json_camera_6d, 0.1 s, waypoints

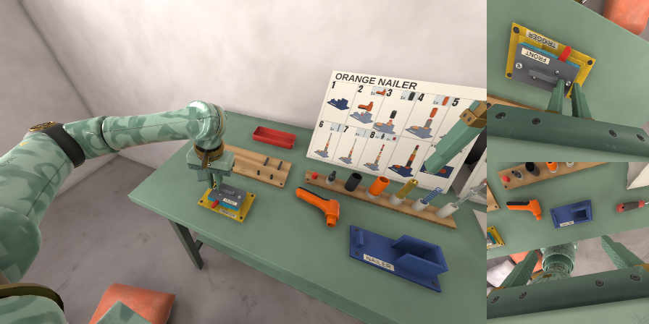R 321 17 228, 0 73 68, 92 27 -29, 110. L -82 66 516, -1 72 69, -97 -18 17, 14. Base. Head 24 43. Camera 448, 0 -73 -69
{"right": {"position": [0.321, 0.017, 0.228], "rotation": [0.400, -0.624, 0.671, 0.916, 0.271, -0.295], "gripper": 0.110}, "left": {"position": [-0.082, 0.066, 0.516], "rotation": [-0.246, 0.666, -0.704, -0.969, -0.177, 0.172], "gripper": 0.014}, "base": [0.000, 0.000, 0.000], "head": [0.412, 0.756]}

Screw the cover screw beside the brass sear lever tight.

{"right": {"position": [0.320, 0.018, 0.228], "rotation": [0.400, -0.629, 0.667, 0.917, 0.274, -0.291], "gripper": 0.110}, "left": {"position": [-0.082, 0.066, 0.516], "rotation": [-0.064, 0.685, -0.726, -0.998, -0.052, 0.040], "gripper": 0.010}, "base": [-0.001, 0.000, 0.000], "head": [0.404, 0.753]}
